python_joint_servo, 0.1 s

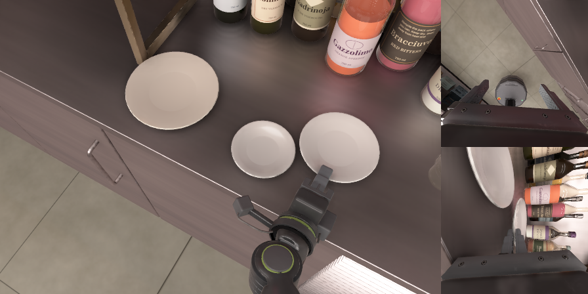R joints -11 35 79 -49 -35 8, 434 -634 30, 65 -69 -33, 23 -24 94, 4. L joints 58 -14 58 -1 -113 23, 624 -2 214, 0 0 -100, 0 -100 0, 110. Torso joints 900. Camera 245 -419 628, 44 -9 -89, -27 -96 -3
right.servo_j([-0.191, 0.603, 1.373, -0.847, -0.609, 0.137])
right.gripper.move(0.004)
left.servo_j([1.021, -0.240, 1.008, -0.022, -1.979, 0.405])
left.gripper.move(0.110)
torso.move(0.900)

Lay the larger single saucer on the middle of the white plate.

right.servo_j([-0.195, 0.607, 1.388, -0.838, -0.618, 0.128])
right.gripper.move(0.000)
